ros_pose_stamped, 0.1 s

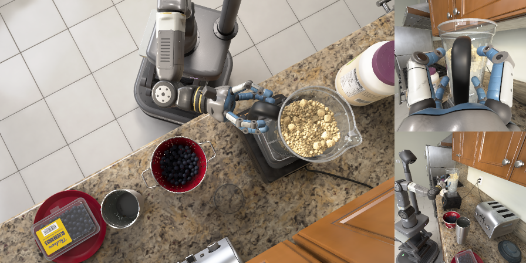R 292 290 371, -4 95 30, 69 24 -68, 73, tips 0 -43 123, 47 0 123, 0 43 123, -43 0 123. Camera 466 173 1149, -12 -1 -99, -28 96 2
pose: {position: {x: 0.2920, y: 0.2900, z: 0.3706}, orientation: {x: -0.543, y: -0.234, z: -0.291, w: 0.752}}
gripper: {position: 0.0730}
thumb: {thumb_x: 0.0000, thumb_y: -0.0431, thumb_z: 0.1234}
index: {index_x: 0.0466, index_y: 0.0000, index_z: 0.1228}
middle: {middle_x: 0.0000, middle_y: 0.0433, middle_z: 0.1229}
ring: {ring_x: -0.0425, ring_y: 0.0000, ring_z: 0.1227}

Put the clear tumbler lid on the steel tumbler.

pose: {position: {x: 0.2923, y: 0.2800, z: 0.3706}, orientation: {x: -0.562, y: -0.241, z: -0.285, w: 0.739}}
gripper: {position: 0.0725}
thumb: {thumb_x: 0.0000, thumb_y: -0.0435, thumb_z: 0.1232}
index: {index_x: 0.0432, index_y: 0.0000, index_z: 0.1235}
middle: {middle_x: 0.0000, middle_y: 0.0428, middle_z: 0.1229}
ring: {ring_x: -0.0426, ring_y: 0.0000, ring_z: 0.1227}
